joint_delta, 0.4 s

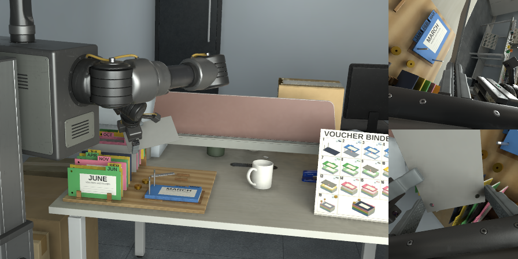R joints 90 20 -107 120 -47 -47 35, 532 -20 965, 59 41 -70, -42 -59 -69, 105. L joints 87 16 -98 69 -43 39 -66, 591 -22 1001, -21 -76 -62, -58 -42 70, 2. Torso joints 767. Base. Camera -981 -974 1489, 87 41 -27, 43 -90 3

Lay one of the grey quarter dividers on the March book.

R500500500499501500499490 L500500500499500500500512 B500500500
